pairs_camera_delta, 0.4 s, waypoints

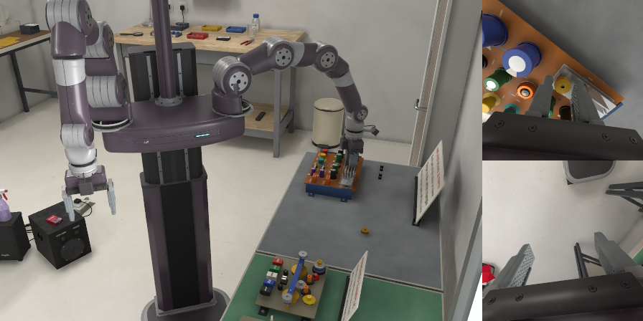R -391 134 1223, 1 88 48, 97 -14 22, 94. L 418 19 1775, 2 88 48, 12 47 -87, 32. Base. Camera 938, -1 -88 -47

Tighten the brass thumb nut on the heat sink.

R: position x=+0 y=+0 z=+0 rotation rx=+0.0 ry=+0.0 rz=-0.1 | L: position x=+0 y=+0 z=+1 rotation rx=+0.0 ry=+0.0 rz=+0.1 grip=-32 | base forward=+0 left=+0 turn_left=+0.0
